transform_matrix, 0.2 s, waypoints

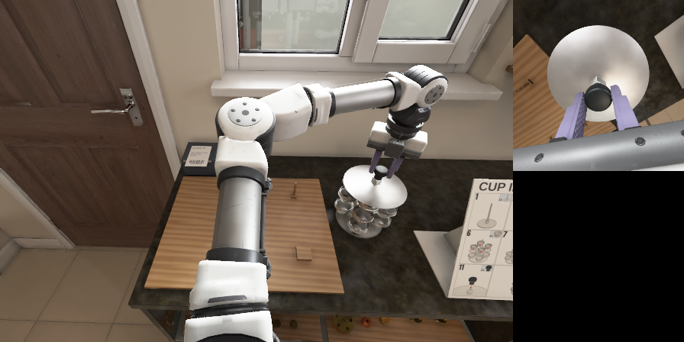R 612 -453 212, 1 -1 -100, -67 -74 0, 32. Base. Head -15 43. Camera 250 -21 640, 71 -19 -68, -26 -97 0
matrix: 0.742 -0.671 0.006 0.612 -0.671 -0.742 -0.007 -0.453 0.009 0.001 -1.000 0.212; gripper: 0.032
base: 0.000 0.000 0.000
head: -0.263 0.749

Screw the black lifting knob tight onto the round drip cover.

matrix: 0.324 -0.946 0.013 0.613 -0.946 -0.324 -0.005 -0.454 0.009 -0.011 -1.000 0.212; gripper: 0.000
